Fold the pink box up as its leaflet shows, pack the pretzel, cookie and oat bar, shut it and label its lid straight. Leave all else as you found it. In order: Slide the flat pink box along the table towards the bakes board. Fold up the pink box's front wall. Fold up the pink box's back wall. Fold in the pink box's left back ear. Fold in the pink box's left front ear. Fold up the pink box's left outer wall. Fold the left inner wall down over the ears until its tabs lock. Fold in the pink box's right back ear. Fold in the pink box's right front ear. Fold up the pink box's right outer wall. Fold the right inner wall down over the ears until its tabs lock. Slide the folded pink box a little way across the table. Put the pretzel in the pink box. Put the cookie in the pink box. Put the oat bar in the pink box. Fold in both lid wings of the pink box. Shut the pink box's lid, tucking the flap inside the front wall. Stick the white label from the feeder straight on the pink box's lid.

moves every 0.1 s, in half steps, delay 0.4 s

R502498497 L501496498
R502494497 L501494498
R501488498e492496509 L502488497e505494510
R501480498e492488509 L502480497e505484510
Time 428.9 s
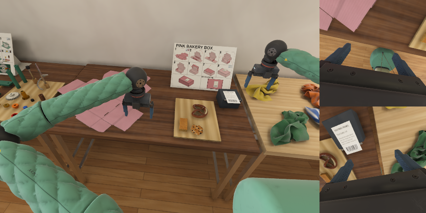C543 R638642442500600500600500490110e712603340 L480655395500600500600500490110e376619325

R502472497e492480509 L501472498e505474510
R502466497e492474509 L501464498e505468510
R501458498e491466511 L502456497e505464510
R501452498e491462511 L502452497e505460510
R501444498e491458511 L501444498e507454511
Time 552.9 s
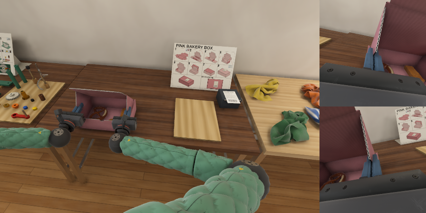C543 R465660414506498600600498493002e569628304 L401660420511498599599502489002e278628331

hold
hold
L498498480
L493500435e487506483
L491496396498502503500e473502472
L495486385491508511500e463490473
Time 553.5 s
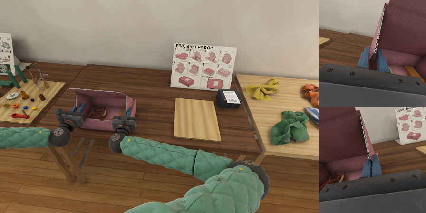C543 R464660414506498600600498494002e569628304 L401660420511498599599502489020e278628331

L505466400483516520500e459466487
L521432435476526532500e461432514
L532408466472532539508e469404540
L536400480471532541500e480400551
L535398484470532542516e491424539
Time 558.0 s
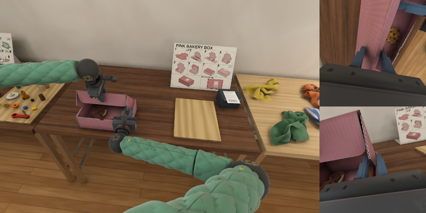C543 R465660414507499600600498493020e569628304 L433646418502593536492536407039e309594368

R492500402e514514466
R492500409e510514469
R495498443e503508483
R496498479e497504498
Re494502506
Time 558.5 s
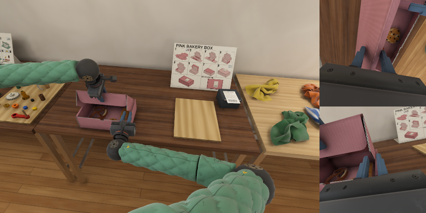C543 R464660403506499600600498494020e572628300 L433646418503593536492536407039e309594368

hold
hold
hold
hold
R497498501
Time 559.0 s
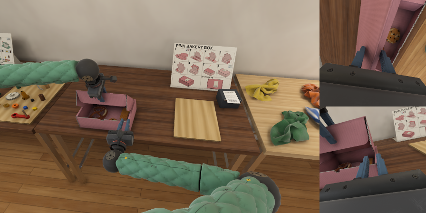C543 R463661393506499600600498494020e574630295 L433646418503593536492536407039e309594368

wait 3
L497514489514500499500
L496528479530500497500e490518489
L496536476534500497500
L496536479534500497500
L495538481534500497500
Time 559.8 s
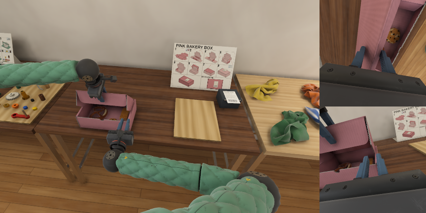C543 R463661393506499600600498494020e574630296 L433646418503593536492536407039e309594368

L496540484534500497500
L497540486533500496500
L498538487533500496500
L497524489520500498500
hold
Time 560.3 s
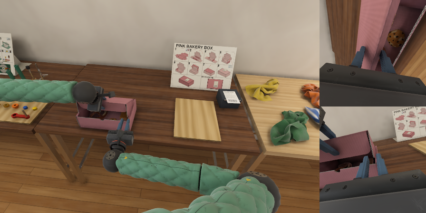C543 R463661393506499600600498494020e573630296 L433655414505578562494562422039e306601364

R498496496
hold
R505496499 L498498499497500501507
R549494509501500494500 L497498501486500501500
R593494517499500486503e555444470 L499496502471500501516e506478513
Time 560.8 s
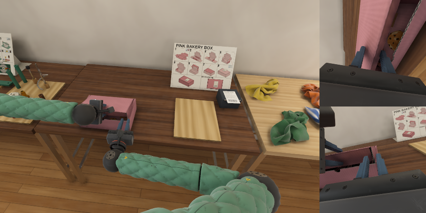C543 R463661393506499600600498494020e573630296 L432662412506563578495578437039e305608361

R618494522498498473500e567424466 L500496496463500503500
R619494523497496463500e566420465 L500498488461500502529
R619492523494496459500e558424463 L497498486461500502500
R613492522494496459500e551428463 L494498482463500503519
R614492520495496457500e543430463 L495496478463500503500
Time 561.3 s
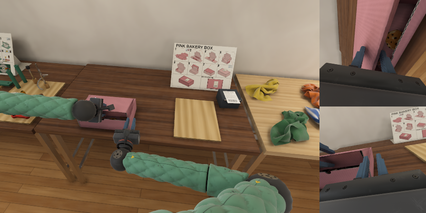C543 R473660395506498600600493494023e580624291 L432662412506571571494571430039e305606362

R614492520495498457500e537440462 L495500474464500501508
R616492521495498457500e532446463 L497508475477500500500
R614492520495496457503e527448467 L496522479490500501500
R616492521495496457500e523452470 L497528486
R618494522494496459500e519458472 L496532491
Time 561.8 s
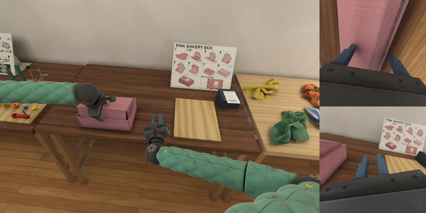C543 R506659401502501600590457498023e596603280 L432662408503591542492542409088e306602364

R615494523494496459500e516466474 L497530493
R616492521495496457500e511468481 L498526496
R614492520495498457500 L498518496
R616492521495498457500 L498514496
R616492521495496457500
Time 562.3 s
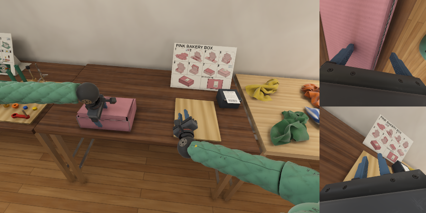C543 R538658407500505600567426504026e604588268 L432668403502595531492531405096e307604363

R619492521495496457500
R618492522494498459500e502490501
R618492522496498460500e499492513
R614492520497498470500
R615494523498498480500
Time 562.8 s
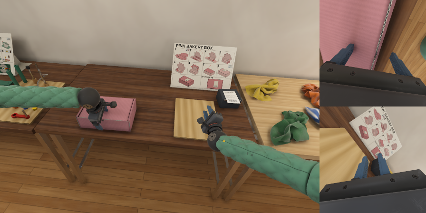C543 R570657413500510600532406509026e608579261 L432672403502595532492532406096e307606363

R603510530499500490500
R591528543
R552558557e467548592
R520574564
R497550543
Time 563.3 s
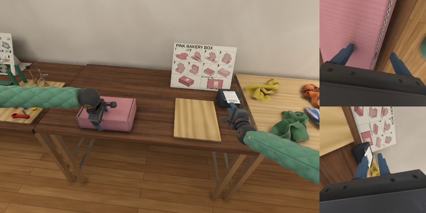C543 R603656420500513599502401513026e608577260 L432672403502595532492532406096e307606363

R494514510
R495496497 L499502497
hold
hold
hold
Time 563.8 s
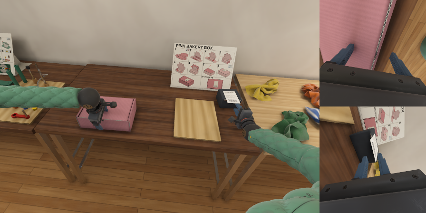C543 R617671433501514599500401514026e602586277 L432672403502595532492532406096e307606363

R496496500
R494496499
hold
hold
hold
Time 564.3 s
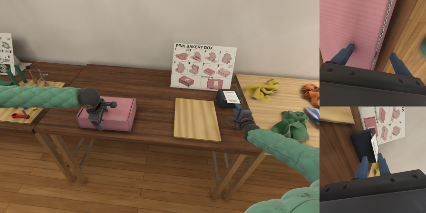C543 R616671433501514599501401514026e602587277 L432672403502595532492532406096e307606363

R496494521 L494448499493492489476
R498494541500500500497 L485400505489482479460
R495494546 L467396531485476470460
R498494538 L454422561485472463460
R497492524 L442456584484468460474e446502469
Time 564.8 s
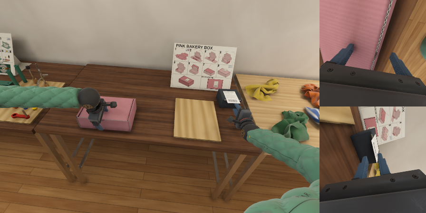C543 R616671434501514599501401514026e602587277 L432672403503595531493532405096e307606363

R498494511500500500495 L438482598484468460471
L438496603486468461500
R498496499500500500482 L442496596488470462500
R498496496 L462496559493482477500
R497496493 L485498521498492492500
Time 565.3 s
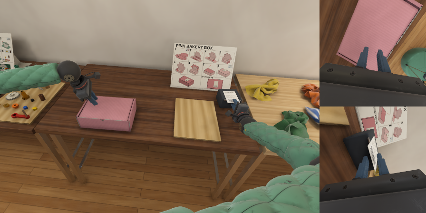C543 R616670444501514599501401514018e598589286 L421652418526594522525515404014e292603357

hold
R497502493498500499500
R496502495
hold
hold
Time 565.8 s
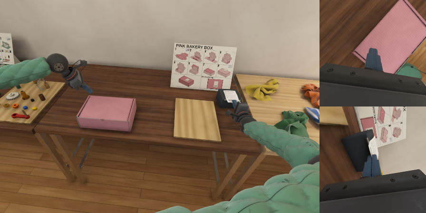C543 R616670444501513599500401513000e598589286 L411652435542588520544500410000e285607350

hold
hold
L498498496
hold
hold
hold
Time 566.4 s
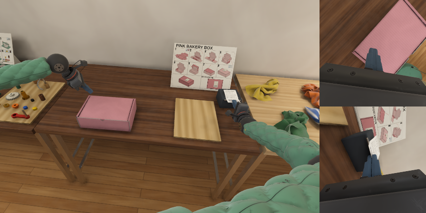C543 R616670444501513599500401513000e598590286 L412652435542589521544500410000e285607350

R497496482
R496486467
R498466454
R497444451
R491416457
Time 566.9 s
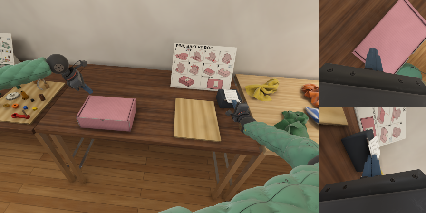C543 R616670444501513599500401513000e598590286 L411652435542589521544500410000e285607350

R476400467500500500500e522458457
R439424473e514470473
R404458477500500500500e506488487
R388484481e499502502
R382494482500502500500e495508516
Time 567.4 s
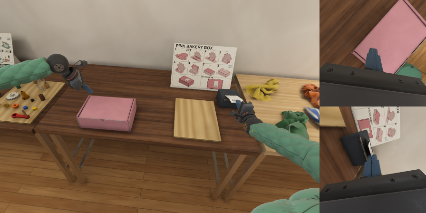C543 R616659434501514599500401514000e604582273 L412652434542589521544500410000e284607350

R380496481e494508522
R379496480e492506528
R384494483
R379496483
R380498481
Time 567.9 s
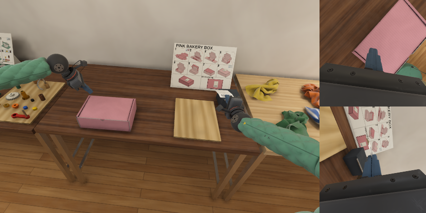C543 R592648429503514599501401514000e607576265 L411652435542589521544500410000e285607350

R380496481500502500500e484518546
R384496483e482520550
R381496484e478522555
R385498481503500499500e475528557
R380496481e471528562
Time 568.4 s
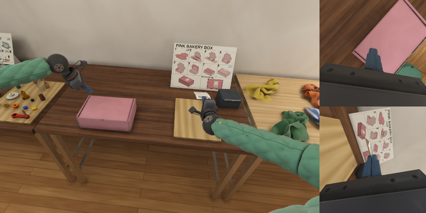C543 R560649424503514599500401514000e606578270 L412652435542589521544500410000e285607350

R380498481500502500500e467532566
R380496481e464534567
R380498481e460536569
R385498481e455536571
R385496481e449538572 L498496499
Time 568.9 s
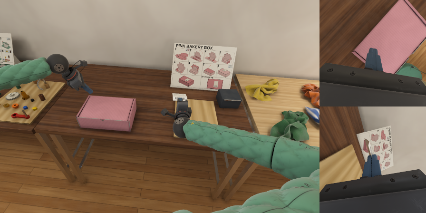C543 R528649420504514599501401514000e601582282 L412652435542589521544500410000e285607350

R382496482500502500500e444540576
R384498483e437544576
R384498483e434542574
R381502484e424546575
R379508487e417550576
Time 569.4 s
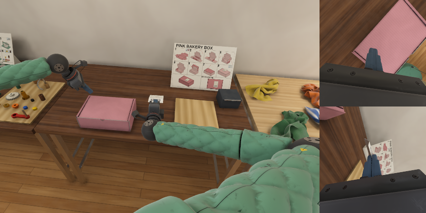C543 R496649416505514599501401514000e591591299 L412652435542589521544500410000e285607350

R385510493500502500500e411550573
R383514497e404552570
R385516496e403548563
R390516496e403546556
R432508496e437528534
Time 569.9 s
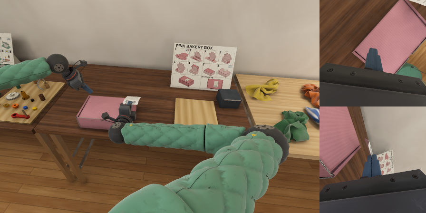C543 R464650412506514599501401514000e574603318 L411652435542589521544500410000e285607350

R479500496
hold
R505496499502500501500
hold
R501498498
